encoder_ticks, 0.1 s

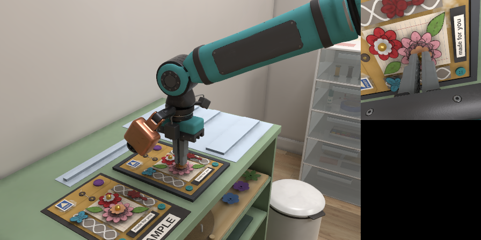R joints 2 -3 118 0 65 -81, 593 -21 34, 0 0 -100, -98 19 0, 5. Camera 290 671 494, 36 -83 -42, -92 -39 -2
2074,2013,3386,2049,2792,1124,5

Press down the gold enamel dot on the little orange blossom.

2074,2010,3380,2049,2801,1124,8
